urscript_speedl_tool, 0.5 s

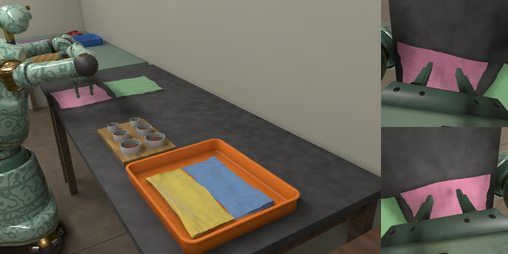R -541 553 1648, 1 100 0, -87 0 -50, 56. L -664 553 1866, -1 100 0, 87 1 49, 56. Base. Camera 606, -2 41 91, 100 4 0

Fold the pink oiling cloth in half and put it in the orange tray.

speedl(in_tool([0.000, -0.001, 0.051, 0.00, 0.00, 0.00]), a=5) # right
rq_move(124) # right
speedl(in_tool([-0.001, 0.002, 0.050, 0.00, 0.00, -0.02]), a=5) # left
rq_move(124) # left
set_base([0.000, 0.000, 0.000])
